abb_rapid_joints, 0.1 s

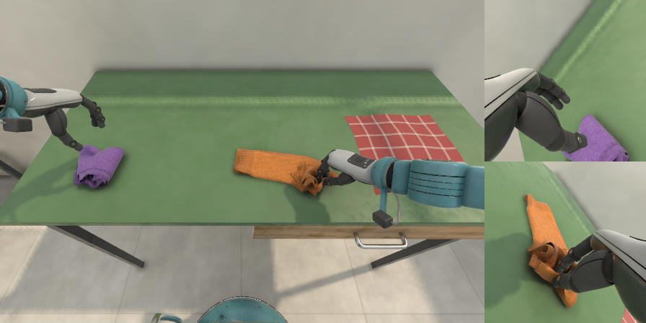R joints 96 71 -118 130 20 -29 62, 445 -208 823, 17 12 -98, 79 58 21, 0, tips 17 42 125, 24 55 126, 2 50 125. L joints 63 78 -50 118 70 -61 26, 499 344 932, 0 -1 -100, -97 25 0, 55, tips 15 -12 125, 21 -82 125, 4 -82 125. Torso joints 241. Base. Head 0 54. Camera 168 0 1285, 58 0 -81, 0 -100 0
T_ROB_R: MoveAbsJ [95.7,71.1,-118.5,129.6,19.5,-29.1,61.7], vmax, fine, tool0;
T_ROB_R: g_MoveTo 0.0;
T_ROB_R: Set_thumb [16.7,42.0,125.2];
T_ROB_R: Set_index [24.1,54.9,125.9];
T_ROB_R: Set_middle [2.1,49.8,125.3];
T_ROB_L: MoveAbsJ [62.5,78.1,-49.9,118.2,69.7,-61.5,25.7], vmax, fine, tool0;
T_ROB_L: g_MoveTo 55.0;
T_ROB_L: Set_thumb [15.2,-11.6,124.7];
T_ROB_L: Set_index [21.1,-81.6,125.2];
T_ROB_L: Set_middle [3.7,-81.6,125.0];
Set_torso [241.2];
Set_base [0.0,0.0,0.0];
Set_head [0.0,54.3];

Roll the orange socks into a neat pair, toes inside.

T_ROB_R: MoveAbsJ [106.3,71.6,-125.4,129.8,36.2,-27.5,47.6], vmax, fine, tool0;
T_ROB_R: Set_thumb [18.0,70.7,112.1];
T_ROB_R: Set_index [20.0,36.5,117.7];
T_ROB_R: Set_middle [4.4,41.0,120.7];
T_ROB_L: MoveAbsJ [62.5,78.0,-50.0,118.0,69.7,-61.5,25.6], vmax, fine, tool0;
T_ROB_L: Set_thumb [15.3,-11.7,124.7];
T_ROB_L: Set_index [21.2,-82.2,124.8];
T_ROB_L: Set_middle [3.7,-81.5,125.1];
Set_base [0.0,0.1,0.0];
